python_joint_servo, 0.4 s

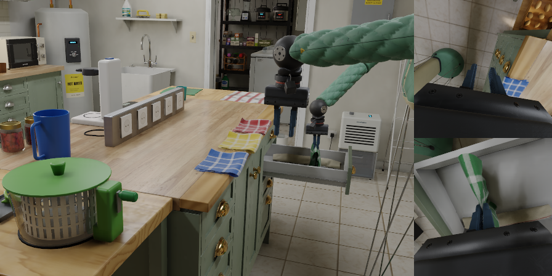R joints 51 73 -98 111 61 -56 -44, 492 -475 762, -5 0 -100, 100 3 -5, 4. L joints 74 95 -86 124 85 -80 -60, 509 574 1110, 0 0 -100, 100 0 0, 28. Torso joints 855. Base. Camera 348 1647 1400, 32 -90 -28, -94 -34 2
right.servo_j([0.897, 1.279, -1.709, 1.939, 1.063, -0.973, -0.769])
right.gripper.move(0.004)
left.servo_j([1.298, 1.664, -1.493, 2.173, 1.480, -1.395, -1.050])
left.gripper.move(0.028)
torso.move(0.855)
base.move(0.000, 0.000, 0.000)

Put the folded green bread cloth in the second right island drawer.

right.servo_j([0.909, 1.217, -1.709, 1.849, 1.110, -0.973, -0.810])
right.gripper.move(0.000)
left.servo_j([1.297, 1.664, -1.494, 2.173, 1.479, -1.393, -1.050])
torso.move(0.856)
